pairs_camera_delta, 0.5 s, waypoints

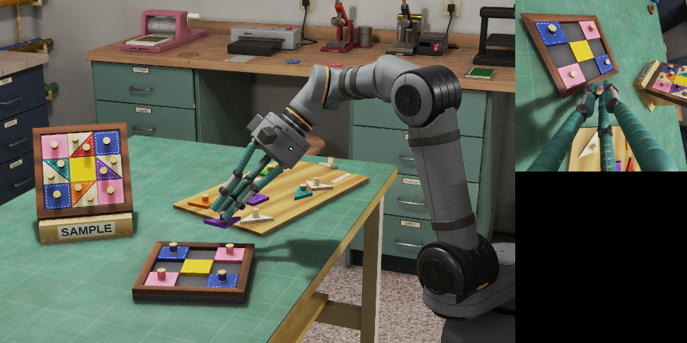R -65 71 1439, -64 77 4, -70 -56 -45, 16. Camera 641, -2 -94 -34

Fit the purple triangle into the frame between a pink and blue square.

position x=-25 y=+23 z=-51 rotation rx=-0.6 ry=-24.1 rz=-8.8 grip=-16
